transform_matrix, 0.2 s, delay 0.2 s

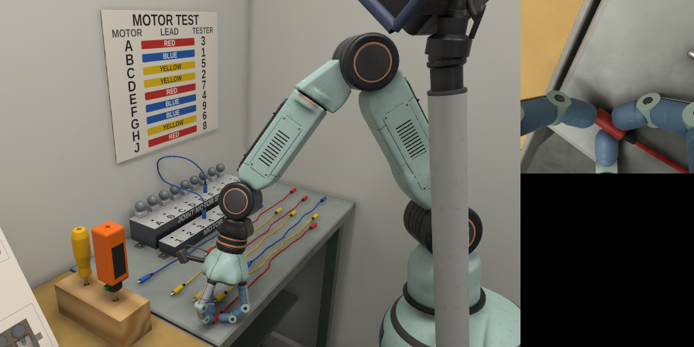R 306 332 3, 1 35 -94, -3 -94 -35, 14, tips 0 -18 132, 11 6 132, -13 7 132. Base. Camera -106 853 587, 48 -79 -37, -85 -53 3
matrix: 1.000 -0.026 0.008 0.306 -0.027 -0.936 0.351 0.332 -0.002 -0.351 -0.936 0.003; gripper: 0.014; thumb: 0.000 -0.018 0.132; index: 0.011 0.006 0.132; middle: -0.013 0.007 0.132
base: 0.000 0.000 0.000

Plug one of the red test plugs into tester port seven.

gripper: 0.000; thumb: 0.000 -0.003 0.123; index: -0.007 -0.004 0.116; middle: 0.006 -0.003 0.116
